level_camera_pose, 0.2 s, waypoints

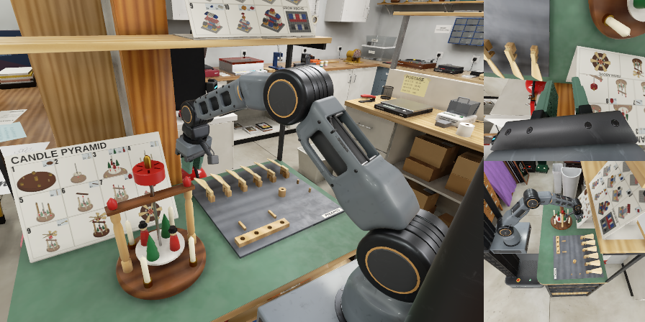R -148 421 759, -17 97 15, -64 0 -76, 27. Base. Camera 622, 1 47 88, 100 -2 0
R463605440483597515436500424027 B500500500

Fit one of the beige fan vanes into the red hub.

R471626458480592534414500449027
